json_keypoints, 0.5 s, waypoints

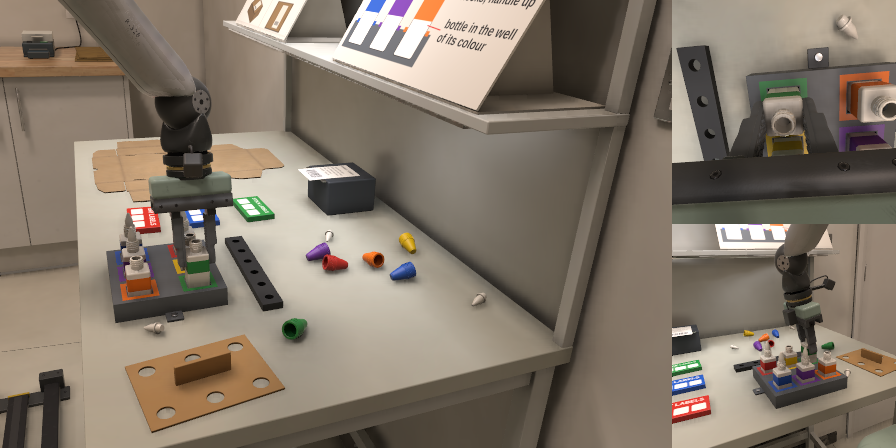R 419 99 72, 0 -21 -98, -100 0 0, 31. Base. Camera 292 -695 465, 37 84 -39, 92 -38 5
{"arm": {"points": [419.0, 124.1, 189.5, 444.3, 99.4, 72.1, 393.5, 99.2, 72.1]}, "base": [0.0, 0.0, 0.000]}

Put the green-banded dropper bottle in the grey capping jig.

{"arm": {"points": [419.0, 124.0, 176.5, 439.3, 99.3, 59.0, 398.5, 99.2, 59.1]}}
